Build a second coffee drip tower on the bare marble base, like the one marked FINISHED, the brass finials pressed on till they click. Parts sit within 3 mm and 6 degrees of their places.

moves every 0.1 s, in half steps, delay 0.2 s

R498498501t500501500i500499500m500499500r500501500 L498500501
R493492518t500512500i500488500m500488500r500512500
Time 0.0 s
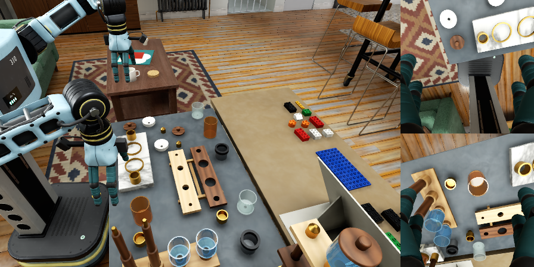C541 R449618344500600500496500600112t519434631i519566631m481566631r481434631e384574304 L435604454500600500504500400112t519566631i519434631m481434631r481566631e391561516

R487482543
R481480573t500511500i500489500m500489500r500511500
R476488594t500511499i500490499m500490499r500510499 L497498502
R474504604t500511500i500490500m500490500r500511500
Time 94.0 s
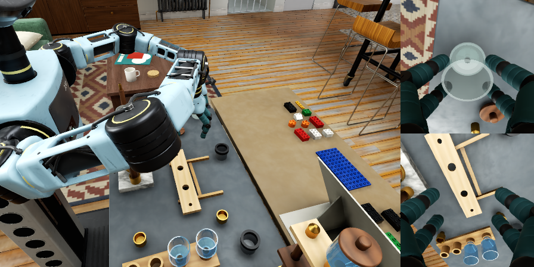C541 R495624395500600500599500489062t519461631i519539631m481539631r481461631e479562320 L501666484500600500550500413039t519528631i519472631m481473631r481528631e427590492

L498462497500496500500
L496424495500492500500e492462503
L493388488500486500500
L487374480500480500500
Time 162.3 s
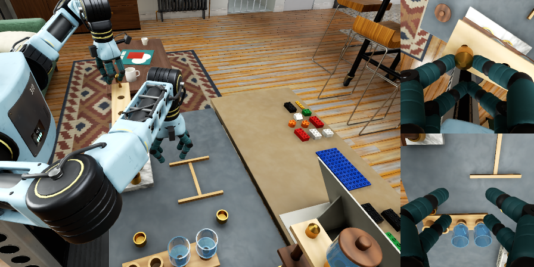C541 R481624370500600499596500526041t519472631i519529631m481529631r481472631e459571297 L428602436499600502570502428014t518511630i519481631m481496630r481505630e385566494

hold
L499500498
L499504498
L499510498
L499512498
L499512498
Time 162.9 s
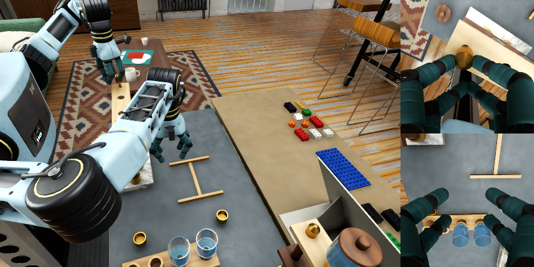C541 R481624370500600499596500526041t519472631i519529631m481529631r481472631e459571297 L428603436499600502570502428014t518511630i519481631m481496630r481505630e385566494

L499512498
L499512498
L499512498
L497514500
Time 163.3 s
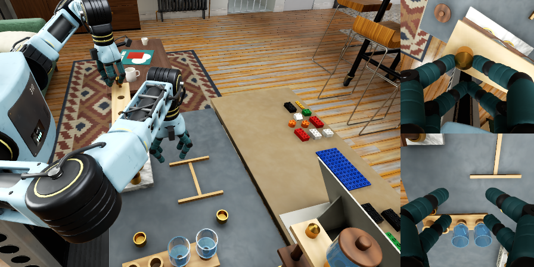C541 R481624370500600499596500526041t519472631i519529631m481529631r481472631e459571297 L428606435499600502570502428014t518511630i519481631m481496630r481505630e385567495

L497514500
L497512500
hold
hold
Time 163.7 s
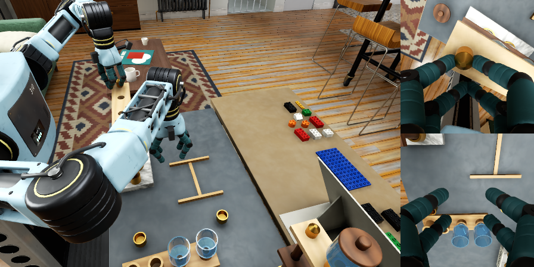C541 R481624370500600499596500526041t519472631i519529631m481529631r481472631e459571297 L428608436499600502570502428014t518511630i519481631m481496630r481505630e385568495

L499498498
hold
hold
hold
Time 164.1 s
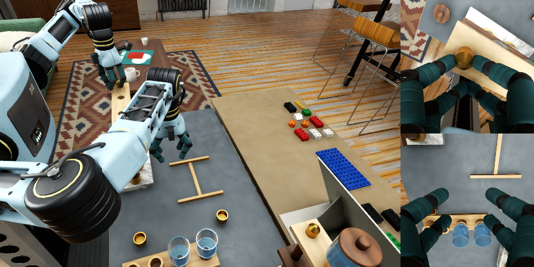C541 R481624370500600499596500526041t519472631i519529631m481529631r481472631e459571297 L428608436500600503570502428014t518511630i519481630m481496630r481505630e385568495

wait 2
L499506498
L499512498
L499514498
L497516500498500501500
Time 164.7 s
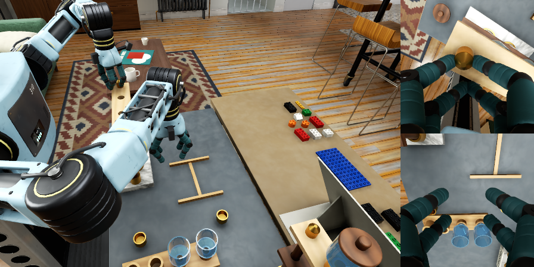C541 R481624370500600499596500526041t519472631i519529631m481529631r481472631e459571297 L428608435500600503570502428014t518511630i519481630m481496630r481505630e385568495

L498518501
hold
L500508500t500473483i500542472
L500502500
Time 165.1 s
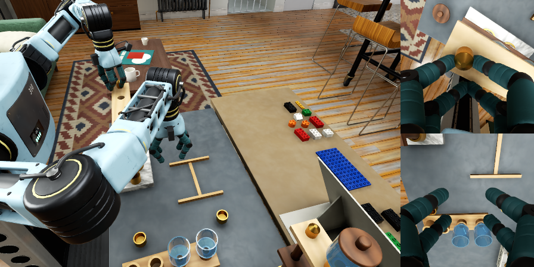C541 R481624370500600500596500526041t519472631i519529631m481529631r481472631e459571298 L428609435500600503570502428014t518511630i519481630m481496630r481505630e385568495

L498496501
L497494500
L497494500
hold
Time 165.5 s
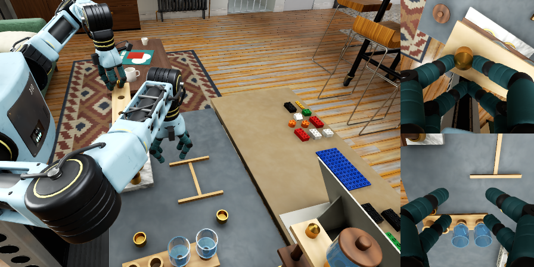C541 R481624370500600499596500526041t519472631i519529631m481529631r481472631e459571298 L429608436499600503570502428014t518511629i519481630m481496630r481505630e385568495

hold
L498494497
Lt500484492i500526488m500523485r500477485
Lt500498499i500503499m500502499r500498499
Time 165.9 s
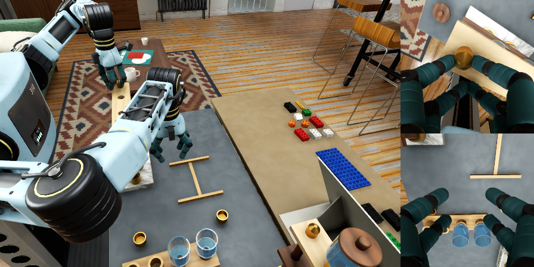C541 R481624370500600499596500526041t519472631i519529631m481529631r481472631e459571297 L428608436499600502570502428014t518511629i519481630m481496630r481505630e385568495

Lt500502500i500498500m500498500r500502500
Lt500504500i500496500m500496500r500504500
Lt500509500i500491500m500487500r500513500
Lt500512501i500490500m500484500r500515500
Lt500508501i500495500
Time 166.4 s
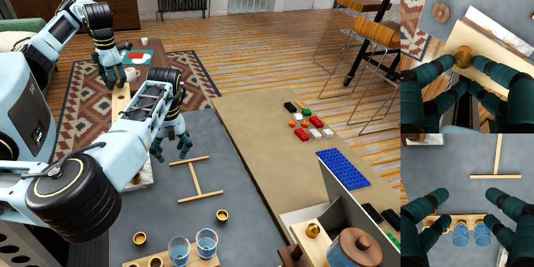C541 R481624370500600499596500526041t519472631i519529631m481529631r481472631e459571297 L428608435499600502570502428021t518514630i519477631m481492630r481509630e385568495

Li500501500m500492500r500508500
Li500506500
Lm500498500
L497496500
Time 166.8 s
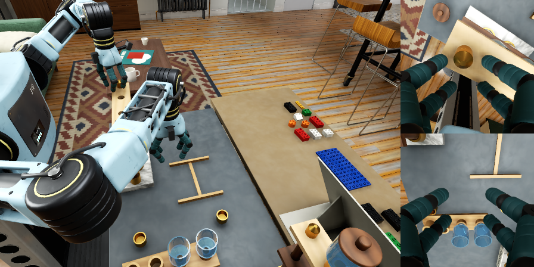C541 R481624370500600499596500526041t519472631i519529631m481529631r481472631e459571297 L428608435499600502570502428036t518524631i519471631m481478631r481523631e385568495

L497494500
L499492498
L499492498
L499492498
